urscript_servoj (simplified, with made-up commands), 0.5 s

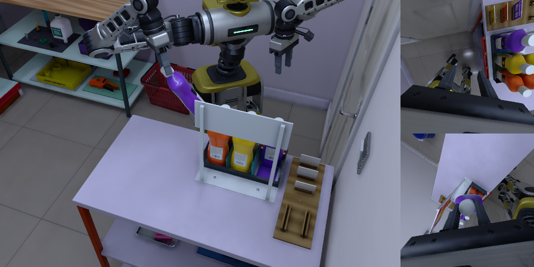R joints 119 82 -67 118 -63 113 129, 305 -332 403, 28 17 -95, -95 -10 -30, 33. L joints 138 33 -103 134 -57 79 122, 262 101 289, 12 7 -99, 49 -87 0, 50. Torso joints 479. Base. Camera 1253 -517 1103, -67 21 -72, 30 96 0
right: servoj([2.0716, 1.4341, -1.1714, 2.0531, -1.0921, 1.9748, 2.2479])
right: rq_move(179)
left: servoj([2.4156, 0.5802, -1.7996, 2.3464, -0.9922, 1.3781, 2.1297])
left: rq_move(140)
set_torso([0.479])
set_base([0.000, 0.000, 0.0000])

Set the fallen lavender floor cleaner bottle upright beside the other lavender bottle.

right: servoj([2.2751, 1.0568, -1.2444, 2.0572, -1.0463, 1.9487, 2.2954])
right: rq_move(201)
left: servoj([2.4149, 0.5814, -1.8010, 2.3509, -0.9954, 1.3749, 2.1325])
set_torso([0.480])
